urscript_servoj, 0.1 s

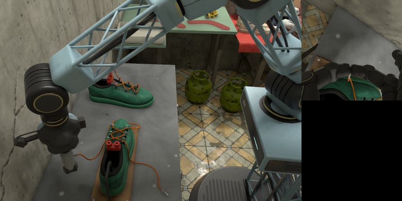R joints -30 37 -6 84 -5 57 86, 758 303 117, 9 -10 -99, 52 -85 14, 0, tips 0 -14 157, 30 94 177, 0 6 159, -30 94 177. Torso joints 523. Camera 481 700 701, 7 -75 -65, -99 -10 1
servoj([-0.5281, 0.6386, -0.1061, 1.4684, -0.0831, 1.0012, 1.5094])
rq_move(255)
set_thumb([0.000, -0.014, 0.157])
set_index([0.030, 0.094, 0.177])
set_middle([0.000, 0.006, 0.159])
set_ring([-0.030, 0.094, 0.177])
set_torso([0.523])

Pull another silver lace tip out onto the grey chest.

servoj([-0.5329, 0.6958, -0.1082, 1.4835, -0.0891, 0.9491, 1.5205])
set_thumb([0.000, -0.009, 0.154])
set_index([0.030, 0.093, 0.177])
set_middle([0.000, -0.003, 0.153])
set_ring([-0.030, 0.093, 0.177])
